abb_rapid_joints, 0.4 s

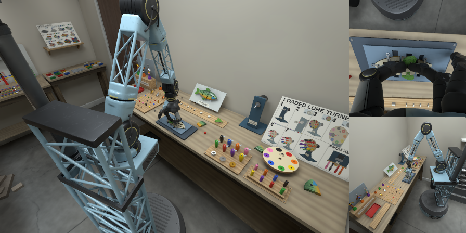R joints 9 25 4 135 -6 21 -69, 507 -41 48, 0 0 -100, 35 94 0, 3, tips 0 -15 158, 30 110 167, 0 12 161, -30 113 167. Torso joints 525. Base. Camera -332 -458 773, 73 35 -59, 40 -92 -4
MoveAbsJ [9.1,24.5,4.4,134.9,-5.8,20.6,-69.0], vmax, fine, tool0;
g_MoveTo 3.5;
Set_thumb [0.0,-15.1,158.2];
Set_index [30.3,110.3,167.2];
Set_middle [0.0,11.7,160.6];
Set_ring [-30.3,112.7,166.9];
Set_torso [524.7];
Set_base [0.0,0.0,0.0];

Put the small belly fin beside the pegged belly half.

MoveAbsJ [8.5,25.0,4.6,135.7,-5.6,19.8,-68.3], vmax, fine, tool0;
g_MoveTo 0.0;
Set_thumb [0.0,-12.2,156.4];
Set_index [30.3,109.9,167.4];
Set_middle [0.0,8.0,158.8];
Set_ring [-30.3,116.9,163.3];
